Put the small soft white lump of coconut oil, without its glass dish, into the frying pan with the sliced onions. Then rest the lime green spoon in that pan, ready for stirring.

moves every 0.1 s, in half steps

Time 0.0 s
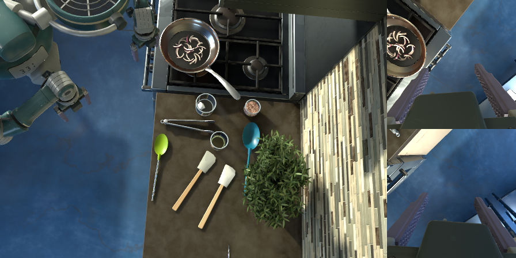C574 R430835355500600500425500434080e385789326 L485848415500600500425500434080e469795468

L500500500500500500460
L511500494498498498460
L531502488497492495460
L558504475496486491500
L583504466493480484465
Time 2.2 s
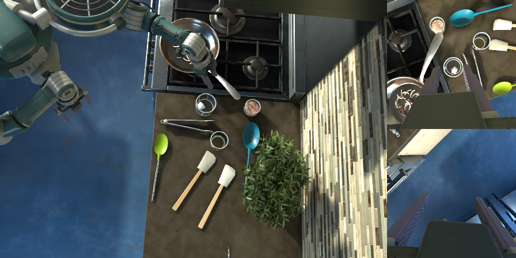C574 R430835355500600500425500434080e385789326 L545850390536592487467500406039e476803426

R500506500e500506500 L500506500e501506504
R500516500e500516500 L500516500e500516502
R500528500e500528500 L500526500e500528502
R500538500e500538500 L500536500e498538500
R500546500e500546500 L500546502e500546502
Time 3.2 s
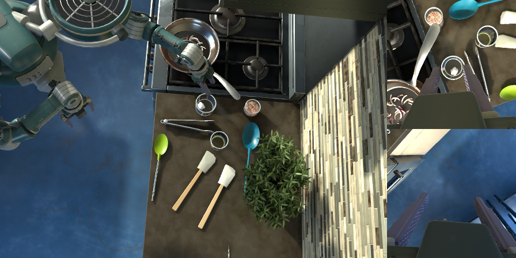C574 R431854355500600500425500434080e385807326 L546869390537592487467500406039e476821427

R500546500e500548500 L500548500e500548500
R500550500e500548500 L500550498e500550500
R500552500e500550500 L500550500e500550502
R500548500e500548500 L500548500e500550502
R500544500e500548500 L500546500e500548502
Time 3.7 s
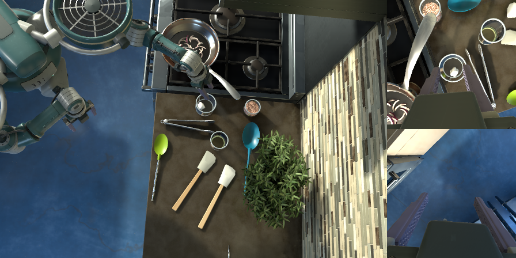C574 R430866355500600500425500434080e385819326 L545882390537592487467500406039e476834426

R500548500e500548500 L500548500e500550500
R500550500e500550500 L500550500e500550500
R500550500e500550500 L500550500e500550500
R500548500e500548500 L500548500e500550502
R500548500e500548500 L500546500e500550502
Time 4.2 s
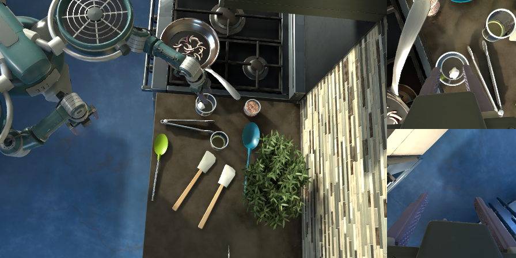C574 R430879355500600500425500434080e385832326 L545894390537592487467500406039e476846426

R500546500e500548500 L500548500e500548502
R500544500e500546500 L500544500e500548500
R500536500e502542502 L502536500e500544500
R500524500e502528500 L500524500e500530500
R500512500e500514500 L500512500
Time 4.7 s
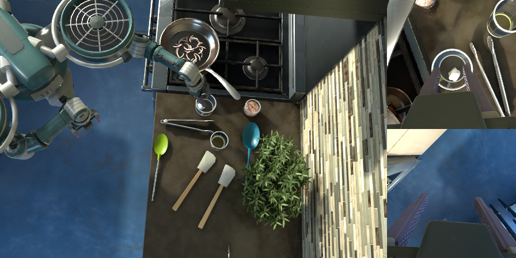C574 R430888355500600500425500434080e385843326 L545904390536592487467500406039e476857426

hold
hold
hold
L500504500500500500503
L500518498
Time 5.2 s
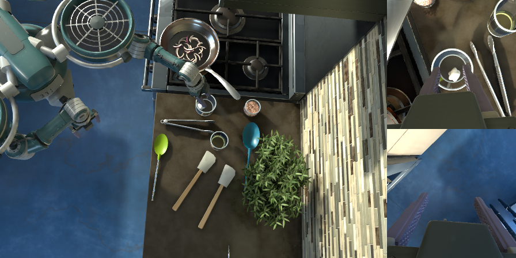C574 R430889355500600500425500434080e385843326 L546905390537592487467500406039e476857426

L502534498
L502546498502500502500
L504548501
L504540499
L502532498500500500512
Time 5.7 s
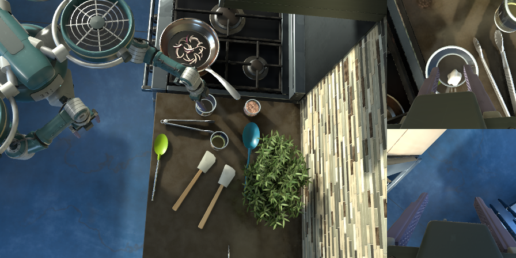C574 R430889355500600500425500434080e385843326 L546915390535593488467500406046e475859423

L502518498
hold
hold
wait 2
L496506501
L483506503
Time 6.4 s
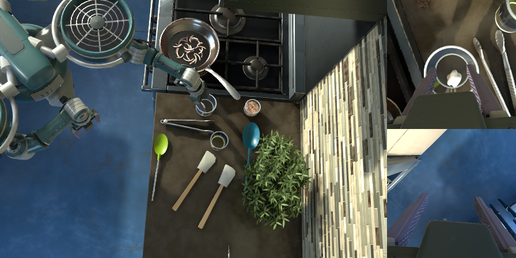C574 R431889355500600500425500434080e385843326 L547916390536593487467500406052e475859422

L469506504500500500500
L454506507
L443506509
L439506508
L443504509
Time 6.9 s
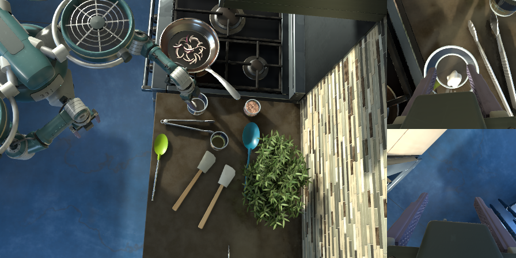C574 R431889355500600500425500434080e385843326 L536916391536592487467500406052e474868437

L454506505
L466504505
L479506504
hold
hold
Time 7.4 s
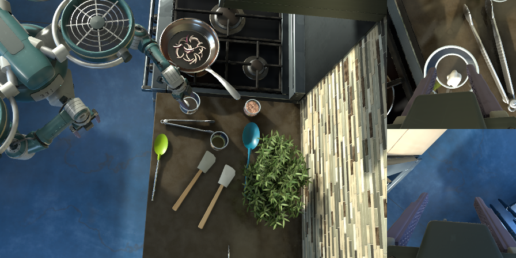C574 R431889355500600500425500434080e385843326 L529916392536592487467500406052e473870442

L496506501502500502490
L496506501502500502490
L496504501502500500490
hold
L496504499500500500490
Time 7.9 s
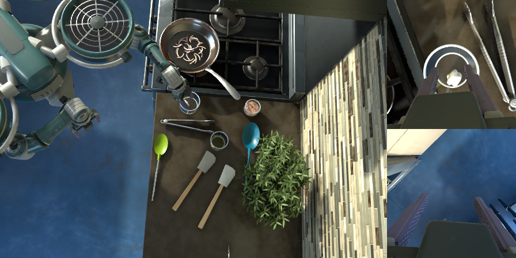C574 R430889355500600500425500434080e385843326 L529917392536592488467500406042e473870442

L500500500500500500494
hold
hold
L500500500500500502500
L498498500500496508500
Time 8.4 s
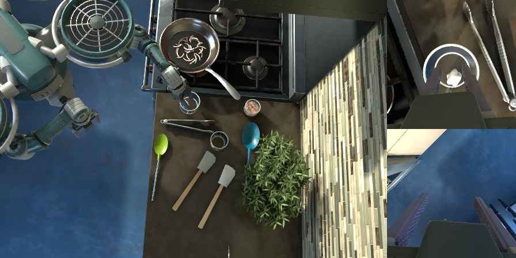C574 R430889355500600500425500434080e385843326 L529917392536593488467500406036e473870442

L496494501503490515500
L494492501504486521500
L493490503505484526500
L491490502505482527500
L491488502507484528500
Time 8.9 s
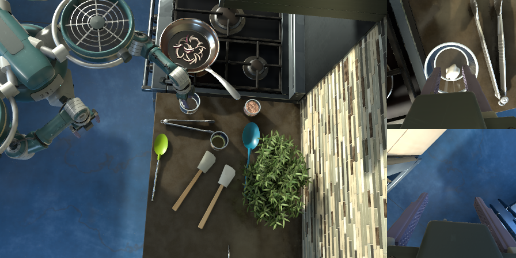C574 R430889355500600500425500434080e385843326 L527915392519598494478498402036e475866432

L492492500506486522500
L494494501503490515500
L496498501502494509500
hold
hold
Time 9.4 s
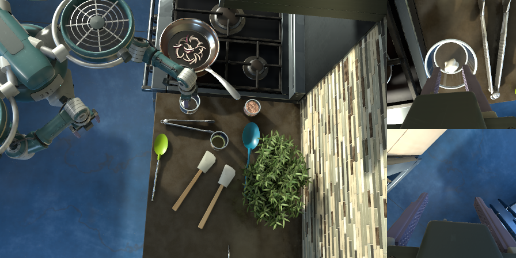C574 R430889355500600500425500434080e385843326 L526913392507600498486498401036e475860424

hold
L500506502500500500497
L500514502500500502500
L498524502
L498530500502500502500
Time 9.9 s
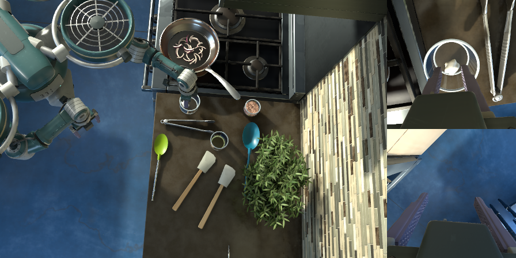C574 R430889355500600500425500434080e385843326 L526917393506600498486498401033e475860423

L500532500
L500528500
L500526500
L500526500
L500518500500500500488
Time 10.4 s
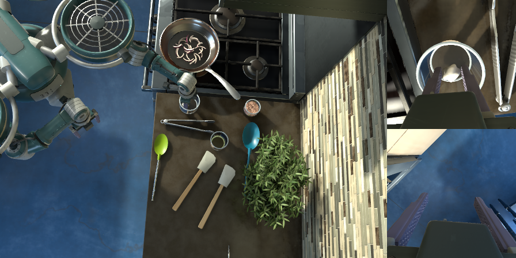C574 R430889355500600500425500434080e385843326 L526924393505600498486499401033e474862421

hold
L500500500
hold
hold
hold
hold
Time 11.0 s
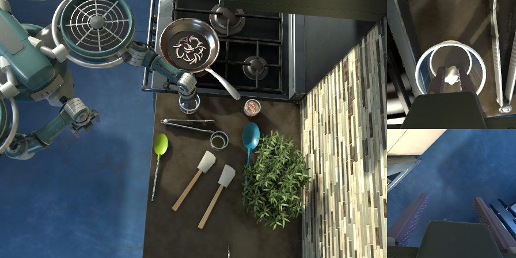C574 R430889355500600500425500434080e385843326 L526924393505600498486499401022e474862421

hold
L513488498495500493500
L527478495493500486500
L542480494492500480500
L551488492492500478500
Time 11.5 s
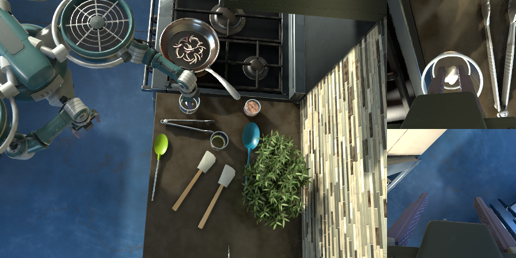C574 R430889355500600500425500434080e385843326 L532921392515599494486496401022e475863424

L553494492491500476497
L548496494493500476496
L544494497494500478509
L536486495495500485500
L515468499497500495500
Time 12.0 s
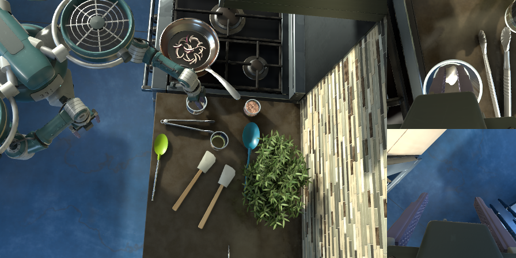C574 R430889355500600500425500434080e385843326 L542918391531594488485493401019e475863425

L500470500
L496484501502500502500
hold
hold
L500500500500500500496
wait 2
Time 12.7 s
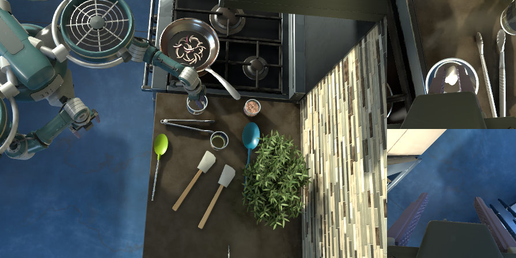C574 R430889355500600500425500434080e385843326 L542915391530595489485493401021e475861425

hold
hold
hold
hold
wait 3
Le503494505
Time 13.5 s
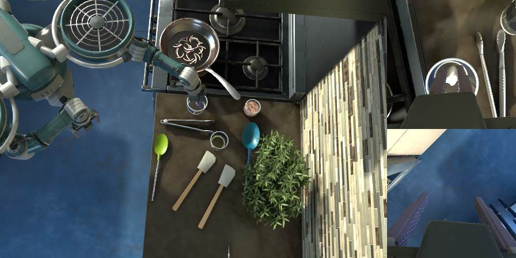C574 R430889355500600500425500434080e385843326 L542915391530595489485493401017e475861425

L500498500
L500478500
L498454502
L492434517502500502500
L482426537501500506500
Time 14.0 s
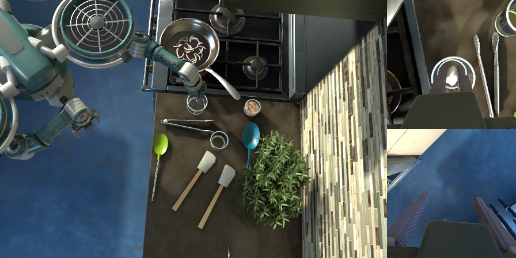C574 R430889355500600500425500434080e385843326 L541905393529595489485493401017e476858427

L468440567504500511500e504486570
L455462591505500513500
L448478604507500516500
L445480607507500518500
L445484609507500518500
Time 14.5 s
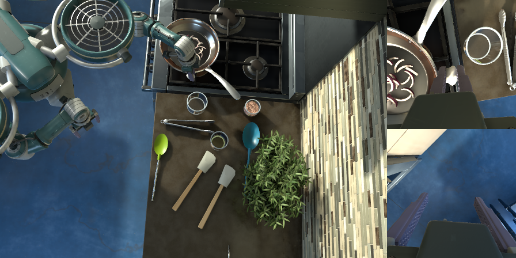C574 R430889355500600500425500434080e385843326 L529896416518598493486496401017e476856448

L445486609507500518500
L445492609507500518500
L445496607507500518500
L445504607507500518500
L449512602505500517500e450418563
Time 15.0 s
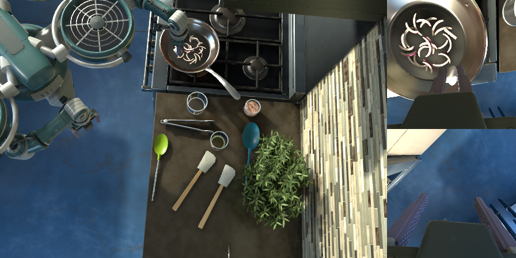C574 R430889355500600500425500434080e385843326 L516896443505600499486500401017e467844470

L462534574503500513500
L477554542
L489566516
L497560505
L500548500
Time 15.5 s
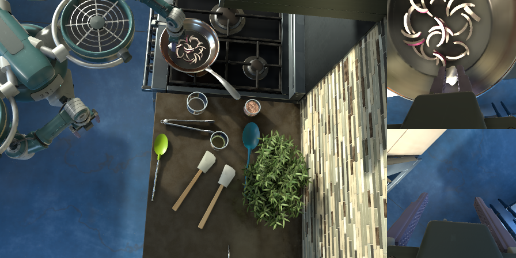C574 R430889355500600500425500434080e385843326 L511909451500600500487500401017e462838475

L500534500500500500519
L500518500
hold
hold
hold
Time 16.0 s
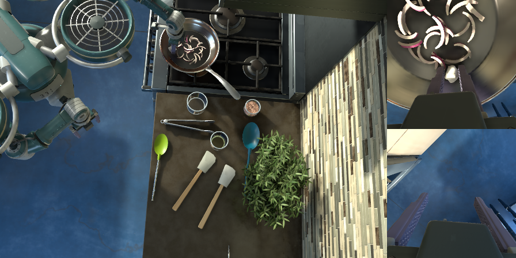C574 R430889355500600500425500434080e385843326 L511912451500600500487500401028e463839475

hold
hold
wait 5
L500498500
L500482500
L500462500
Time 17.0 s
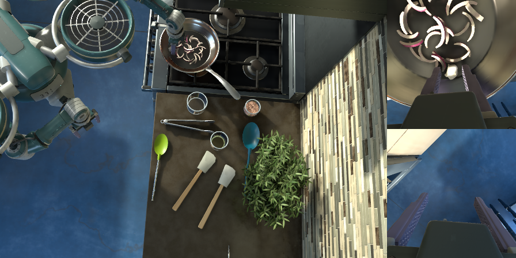C574 R430889355500600500425500434080e385843326 L511910451500600500487500401036e463838475

L500442500
L500428500
L500436500
L500456500
L500478500
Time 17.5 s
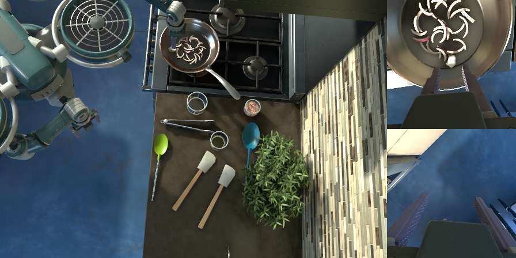C574 R430889355500600500425500434080e385843326 L511896451501600500487500401036e461836476

L500492500
hold
hold
L496502479498508500486
L494502452496518497500
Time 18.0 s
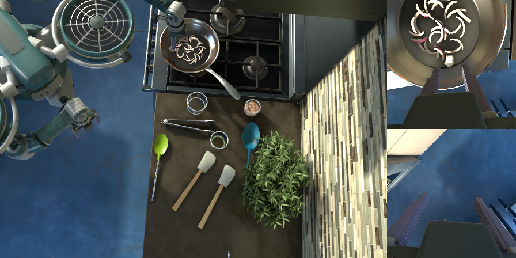C574 R430889355500600500425500434080e385843326 L511895448501600499483499401036e462836476

L490504418495530495500
L486504397491538494500
L485506383489542494500
L485506383489542492500
L486508381489542492500
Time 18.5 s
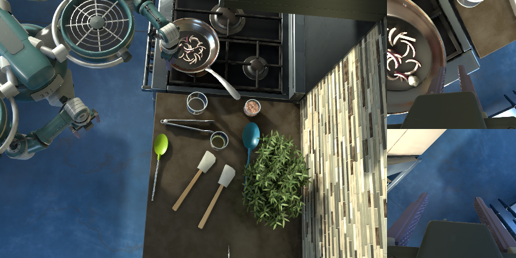C574 R430889355500600500425500434080e385843326 L508897422505599491451495413022e468846469

L485510383489542492500
L484512380492544490500
L483512382492542488500
L483514382490542488500
L485516383490542488500
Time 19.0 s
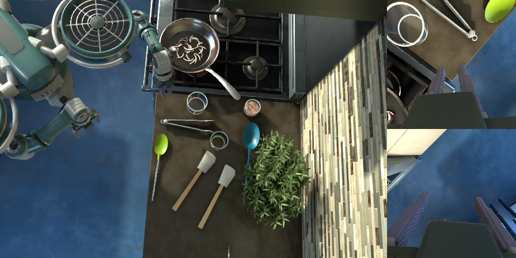C574 R430889355500600500425500434080e385843326 L504900392509598481422495437022e474860451

L485516383493542486500
L486514381493542486500
L485514383491540484500
L485514383491540484500
L485514385493540484500
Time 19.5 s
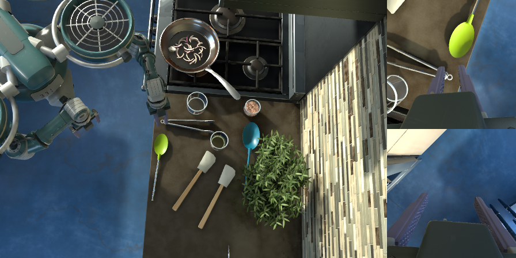C574 R430889355500600500425500434080e385843326 L500903362512595472405503470022e475865430

L485514383493540482500
L485514383494540480500
L487516385493538482500
L490532400493532484500
L494548419495526487500
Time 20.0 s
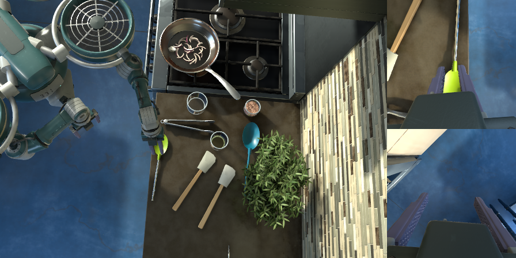C574 R430889355500600500425500434080e385843326 L496909334515592463401517501022e469864409

L497550453
L503538476498506498500
L505522495498500500500
hold
hold
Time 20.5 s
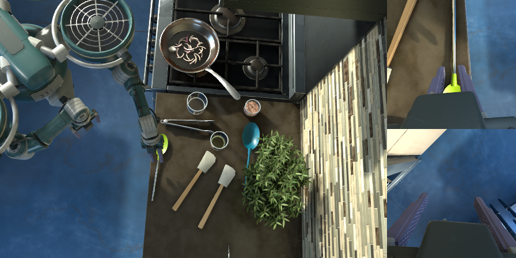C574 R430889355500600500425500434080e385843326 L496915329515591462402519505022e465865403

hold
L499514496
L500528492
L500532492498500500500
L501528496
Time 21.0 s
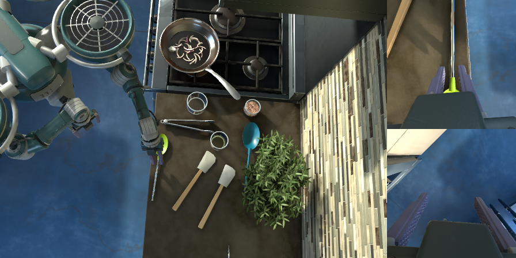C574 R430889355500600500425500434080e385843326 L496920328516591461402519505022e464866402

L502524498
L504522499
L502514498
hold
L500500500
L500500500500500500478
hold
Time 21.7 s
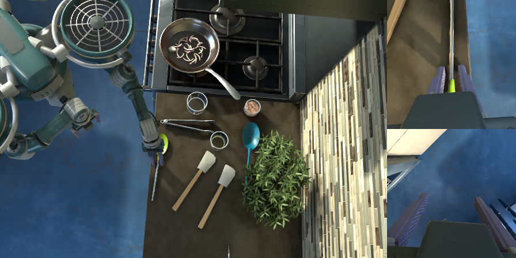C574 R430889355500600500425500434080e385843326 L497924328516591461402519505022e463867401

hold
hold
hold
hold
hold
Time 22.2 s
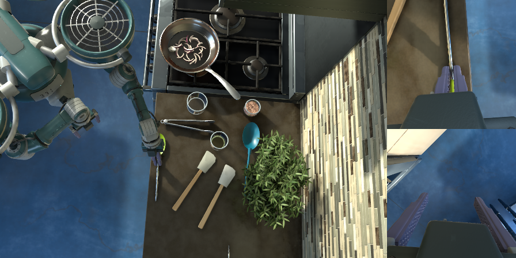C574 R430889355500600500425500434080e385843326 L497924328516591461402519505006e463867401

hold
L500482500
L500460500
L502438500
L500430500502500500500
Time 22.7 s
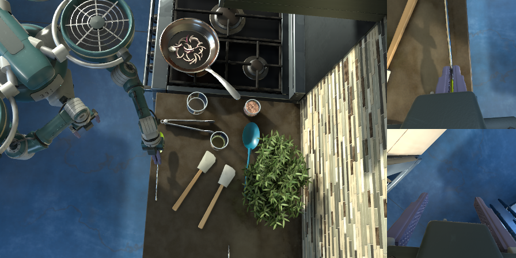C574 R430889355500600500425500434080e385843326 L497915328516591461402519505004e464865402

L500438500
L500456500
L500480500
hold
hold
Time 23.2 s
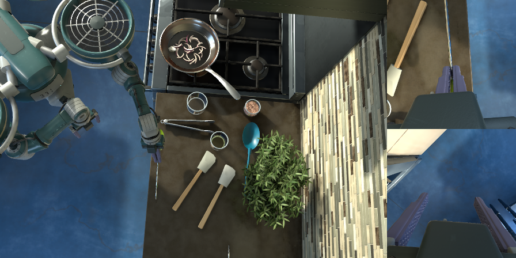C574 R430889355500600500425500434080e385843326 L497907328516591461402519505004e465861401

L507494518498498500500
L512486541e529508549
L522478572498498500500
L527474589498500500500
L531472598498500502500
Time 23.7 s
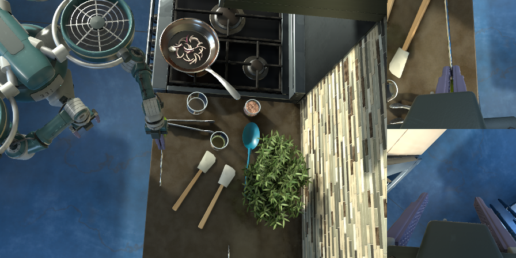C574 R430889355500600500425500434080e385843326 L501903342517590459402520503004e472863415

L532470603498498502500
L534470603496498501500
L532472603496498499500
L532474603496498499500
L532474604
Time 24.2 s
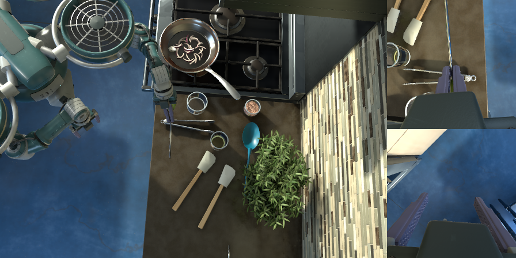C574 R430889355500600500425500434080e385843326 L509896368518588456402520500004e476862440

L534474605498498502500
L533476607496498501500
L534480605
L534482605498498500500
L534484605498498500500
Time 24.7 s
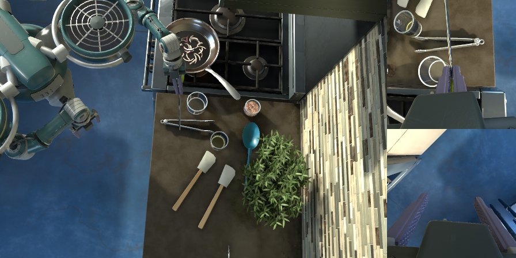C574 R430889355500600500425500434080e385843326 L518890395518587454402520498004e472854461

L532488604496498501500
L533492607496498501500
L533496607498498500500
L534498605498498500500
L532500604496498499500
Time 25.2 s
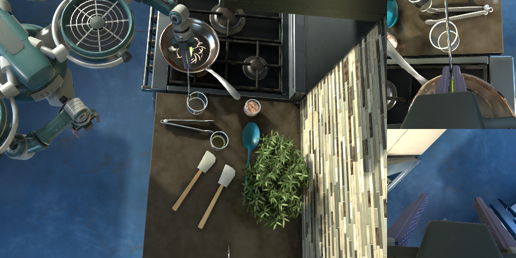C574 R430889355500600500425500434080e385843326 L526889422519585451402519496004e464839473

L529510598494498499500
L527520587494498499500
L517542555490498500500
L507558526488500500500
L502558509490500500500
